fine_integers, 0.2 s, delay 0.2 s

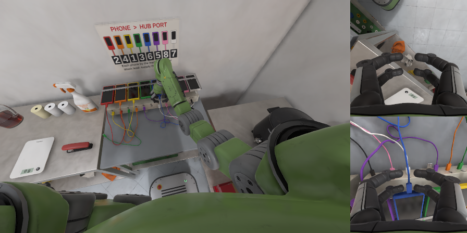R 618 -17 125, 0 17 -99, 0 99 17, 19, tips 18 -18 131, 18 18 130, -18 18 131, -18 -18 131. L 175 555 103, 0 0 -100, -71 71 0, 21, tips 18 18 131, 18 -18 130, -18 -19 130, -18 19 131. Base. Camera 100 -12 738, 52 -11 -85, -20 -98 0
61826,-1727,12511,-55,31259,2694,1926,1841,-1768,13084,1842,1758,13048,-1842,1815,13067,-1842,-1808,13060,17541,55549,10307,-12048,28993,11,2083,1842,1845,13068,1842,-1838,13031,-1842,-1877,13032,-1842,1870,13058,0,0,0

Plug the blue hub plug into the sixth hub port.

60985,-1873,13578,-53,31263,2698,1931,1834,-1817,13091,1842,1729,13034,-1842,1797,13057,-1842,-1779,13046,17572,55544,10306,-12047,28990,34,2041,1842,1769,13007,1842,-1847,13024,-1842,-1912,13019,-1842,1860,13065,0,0,0
